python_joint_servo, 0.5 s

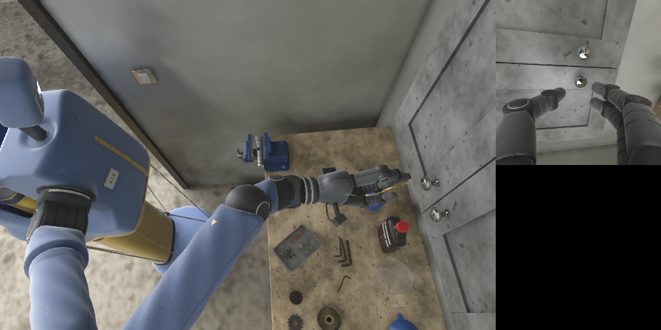R joints 130 46 -117 112 -35 -43 -43, 974 -217 689, 99 7 -15, -15 -2 -99, 44, tips 0 -34 177, 15 33 178, -15 33 178. Torso joints 866. Camera 728 -470 1341, -11 45 -89, 99 -2 -13
arm.servo_j([2.269, 0.808, -2.051, 1.959, -0.614, -0.750, -0.748])
arm.gripper.move(0.044)
arm.move_thumb(0.000, -0.034, 0.177)
arm.move_index(0.015, 0.033, 0.178)
arm.move_middle(-0.015, 0.033, 0.178)
torso.move(0.866)

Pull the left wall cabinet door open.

arm.servo_j([2.214, 0.753, -2.071, 1.832, -0.507, -0.714, -0.825])
